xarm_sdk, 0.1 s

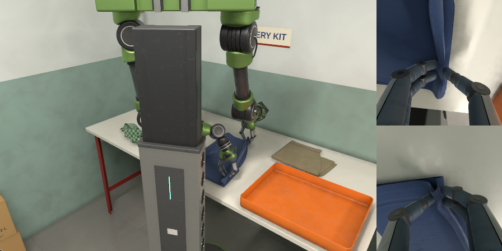R 558 -263 834, 0 1 -100, -46 -89 -1, 7, tips 0 -13 144, 12 11 145, -12 11 146. L 167 -192 834, 0 0 -100, -40 -92 0, 7, tips 0 13 144, 12 -11 146, -12 -11 146. Base. Camera -1075 -331 1704, 87 24 -43, 25 -97 -2
right.set_servo_cartesian([557.6, -263.0, 834.1, -179.6, -0.1, -27.1])
right.set_gripper_position(45)
right.move_thumb(0.0, -13.0, 143.9)
right.move_index(11.5, 10.5, 145.5)
right.move_middle(-11.5, 11.1, 146.0)
left.set_servo_cartesian([167.0, -192.2, 834.2, -179.8, -0.1, -23.4])
left.set_gripper_position(45)
left.move_thumb(0.0, 12.7, 143.7)
left.move_index(11.5, -11.0, 146.1)
left.move_middle(-11.5, -11.4, 145.6)
base.move(0.0, 0.0, 0.0)

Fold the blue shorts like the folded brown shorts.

right.set_servo_cartesian([554.0, -268.9, 833.1, -179.7, -0.1, -27.2])
right.set_gripper_position(335)
right.move_thumb(0.0, -33.7, 145.4)
right.move_index(11.5, 32.0, 146.2)
right.move_middle(-11.5, 32.6, 146.2)
left.set_servo_cartesian([164.4, -198.8, 833.7, -179.8, -0.2, -23.5])
left.set_gripper_position(346)
left.move_thumb(0.0, 34.0, 145.8)
left.move_index(11.5, -33.5, 146.3)
left.move_middle(-11.5, -33.3, 146.8)
